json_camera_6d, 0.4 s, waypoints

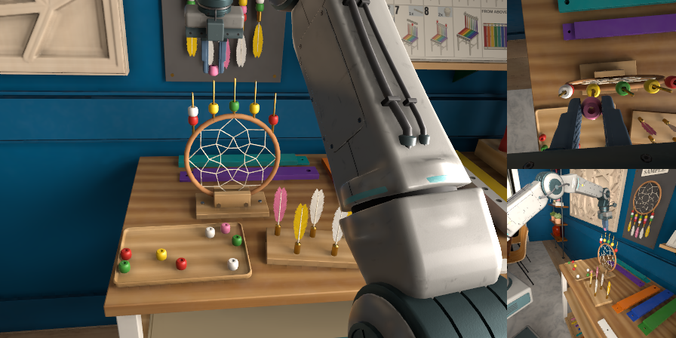R -85 -217 868, -8 73 68, 99 -2 14, 21. Base. Camera 590, 5 -88 -48
{"arm": {"position": [-0.085, -0.217, 0.868], "rotation": [-0.121, -0.684, 0.719, 0.989, -0.022, 0.145], "gripper": 0.021}, "base": [0.000, 0.000, 0.000]}

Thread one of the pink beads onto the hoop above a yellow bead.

{"arm": {"position": [-0.086, -0.217, 0.876], "rotation": [-0.118, -0.691, 0.713, 0.989, -0.020, 0.145], "gripper": 0.010}, "base": [0.000, 0.000, 0.000]}
